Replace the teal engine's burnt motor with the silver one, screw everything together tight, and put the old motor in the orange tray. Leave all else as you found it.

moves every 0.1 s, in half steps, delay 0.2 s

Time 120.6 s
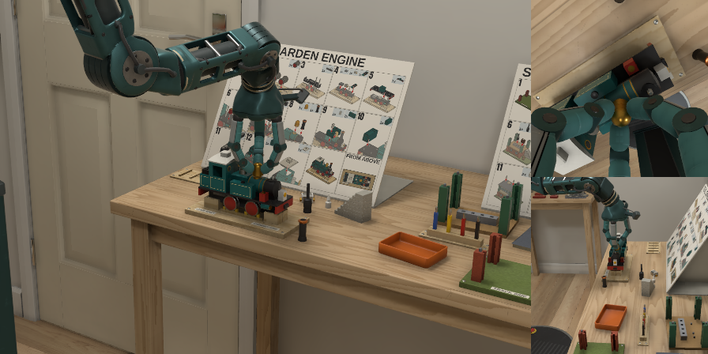C519 R494627638500600499512499401013t500486652i514508653m487508652e447567579

R500498500500396502500t500512494
R500498500502396502500
R500498500500396500500
R500498500500396500500
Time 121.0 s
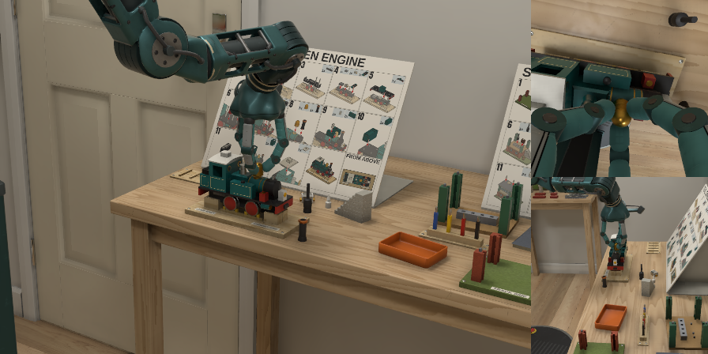C519 R494627637500600500576500435013t500486652i514508653m487507652e457559587

R500498502500398500500
R500498500500398500500
R500498500500396500500
R500498500498396500500
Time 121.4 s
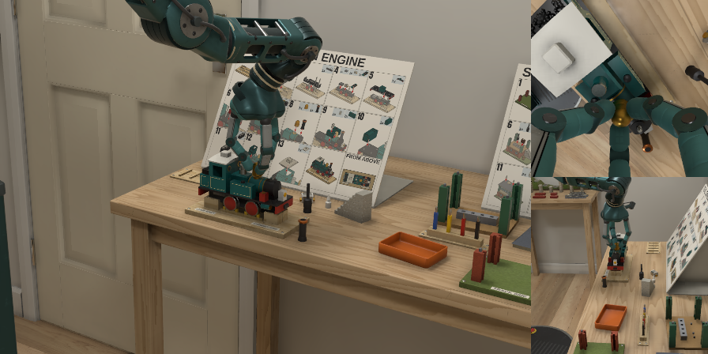C519 R494627637500600501600500502013t500486652i514508653m487508652e465550597

R500498502498396500500
R500498502500396498500
R500498500500396498500
R500500500500396498500
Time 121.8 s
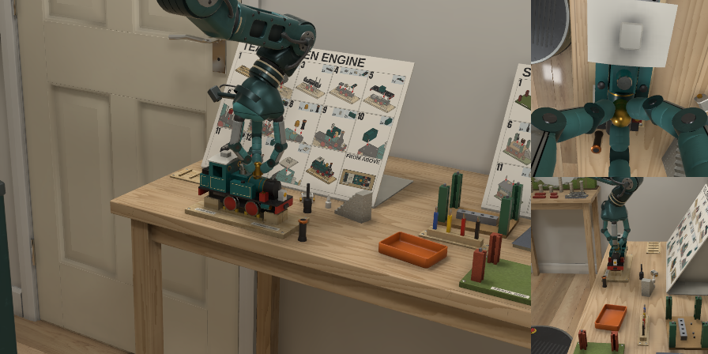C519 R494627637499600500573500568013t500486652i514508653m487508652e465542606

R500500502500396498500
R500500502500396498500
R502502502500396498500
R502502500501396496500
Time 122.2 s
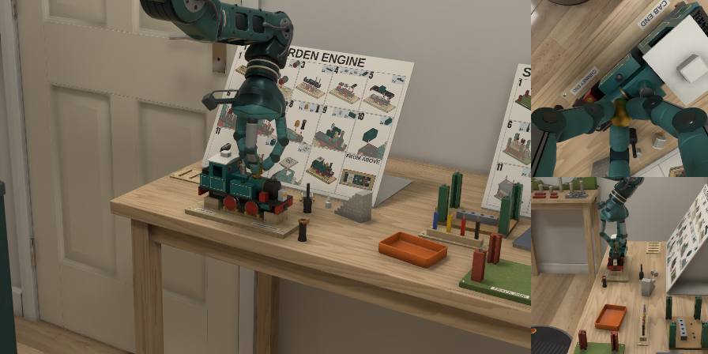C519 R494627637499600500509500600013t500486652i514508653m487507652e456550605

R502500500501402496500
R502498500500412498500m516492491
R502494500500426498500m516492491
R502492500500442498500m516492491
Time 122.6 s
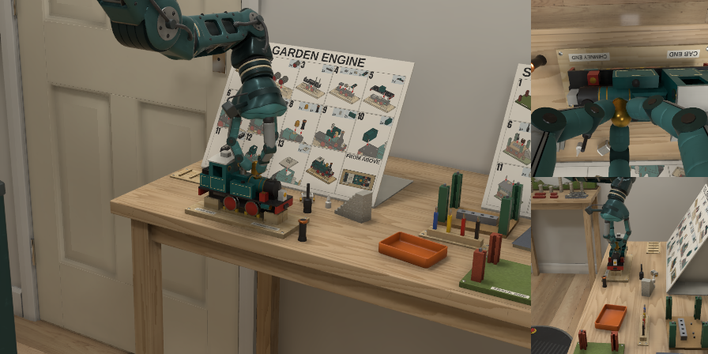C519 R494627637499600500442500582013t500486652i514508653m487507652e447559597

R502494500500462498500m516492491
R500496500502480498500t500510495i485491492m514494492
R500496500t500508496i488492493m512495494
Ri487492493m512495494
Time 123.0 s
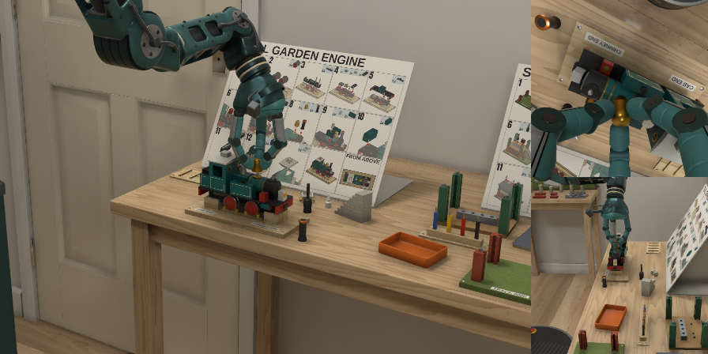C519 R495625637500600499417500556013t500486652i514508653m487507652e443563592

R500500500500500500500m512495494
R500500500i487492493m512495494
R500500500500502500500m512495494
R500500500500514500500m512495494
R500500500498532500500m512495494
